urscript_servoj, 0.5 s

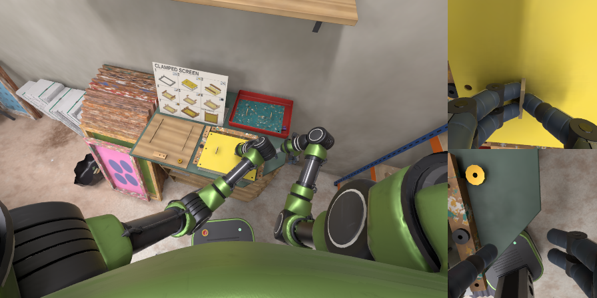R joints 29 -1 110 42 -109 96, 427 -332 88, 0 0 -100, -36 -93 0, 51, tips 0 -34 145, 12 34 147, -12 34 147. L joints -53 20 79 -41 -106 -62, 465 -142 70, 22 -11 -97, 36 93 -3, 0, tips 0 7 144, 12 -8 146, -12 -7 146. Torso joints 712. Base. Head -5 62. Camera 97 -7 859, 47 -4 -88, -8 -100 0
servoj([0.5034, -0.0250, 1.9221, 0.7389, -1.9018, 1.6821]) # right
rq_move(152) # right
set_thumb([0.000, -0.034, 0.145]) # right
set_index([0.012, 0.034, 0.147]) # right
set_middle([-0.012, 0.034, 0.147]) # right
servoj([-0.9181, 0.3455, 1.3780, -0.7156, -1.8502, -1.0858]) # left
rq_move(255) # left
set_thumb([0.000, 0.007, 0.144]) # left
set_index([0.012, -0.008, 0.146]) # left
set_middle([-0.012, -0.007, 0.146]) # left
set_torso([0.712])
set_base([0.000, 0.000, 0.0000])
set_head([-0.0811, 1.0789])

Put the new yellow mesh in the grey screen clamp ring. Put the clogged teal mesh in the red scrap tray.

rq_move(151) # right
set_thumb([0.000, -0.035, 0.145]) # right
servoj([-0.9177, 0.3418, 1.3690, -0.7139, -1.8401, -1.0786]) # left
set_thumb([0.000, -0.020, 0.127]) # left
set_index([0.012, 0.017, 0.132]) # left
set_middle([-0.012, 0.017, 0.131]) # left
set_base([0.000, 0.000, 0.0005])
